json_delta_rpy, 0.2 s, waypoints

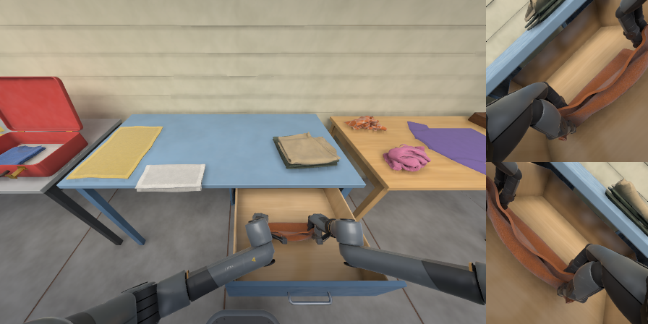R 445 -306 701, -9 -1 -100, 98 17 -9, 3, tips 17 30 125, 24 50 125, 6 50 125, -13 48 121. L 449 -83 700, -7 0 -100, -98 17 7, 5, tips 16 -32 125, 24 -53 125, 6 -54 125, -13 -48 121. Base. Head 0 43. Camera 133 0 1418, 73 0 -68, 0 -100 0

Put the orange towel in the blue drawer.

{"right": {"position": {"x": -12.7, "y": 0.8, "z": -14.1}, "rotation": {"roll": -0.5, "pitch": 3.0, "yaw": 0.0}, "grip": 0.00, "thumb": {"thumb_x": 3.9, "thumb_y": 36.8, "thumb_z": -15.2}, "index": {"index_x": -1.0, "index_y": -18.3, "index_z": -9.0}, "middle": {"middle_x": 0.0, "middle_y": -10.4, "middle_z": -5.2}, "ring": {"ring_x": 0.5, "ring_y": 0.0, "ring_z": 0.6}}, "left": {"position": {"x": -11.6, "y": 0.0, "z": -14.1}, "rotation": {"roll": 0.5, "pitch": 2.5, "yaw": 0.0}, "grip": 0.00, "thumb": {"thumb_x": 5.0, "thumb_y": -35.5, "thumb_z": -15.1}, "index": {"index_x": -1.8, "index_y": 16.7, "index_z": -7.6}, "middle": {"middle_x": 0.0, "middle_y": 11.8, "middle_z": -5.6}, "ring": {"ring_x": -0.1, "ring_y": -0.5, "ring_z": 0.0}}, "base": {"forward": 0.1, "left": 0.0, "turn_left": 0.0}}
